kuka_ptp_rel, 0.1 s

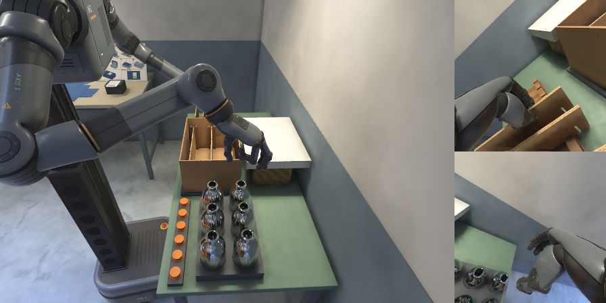R joints -12 56 -1 128 25 -77 55, 478 -403 446, -1 0 -100, 90 -44 0, 62, tips 17 8 123, 27 86 125, 6 86 124, -13 40 67. L joints 7 51 -39 72 50 -18 6, 513 432 149, 1 0 -100, -99 16 0, 0, tips 17 -38 124, 24 -55 125, 6 -55 125, -13 -40 66. Torso joints 913. Base. Camera 333 -850 832, 17 77 -61, 98 -21 1

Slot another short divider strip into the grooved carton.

R: PTP_REL {A1 -0.09, A2 -0.01, A3 0.08, A4 0.06, A5 0.01, A6 0.02, A7 -0.02}
L: PTP_REL {A1 -1.39, A2 1.50, A3 1.44, A4 3.19, A5 -1.18, A6 -1.45, A7 1.63}
L: GRIP(0.3)
L: SET_thumb({thumb_x 0.9, thumb_y -7.9, thumb_z -4.4})
L: SET_index({index_x 0.0, index_y 4.1, index_z -1.3})
L: SET_middle({middle_x 0.0, middle_y 4.3, middle_z -2.2})
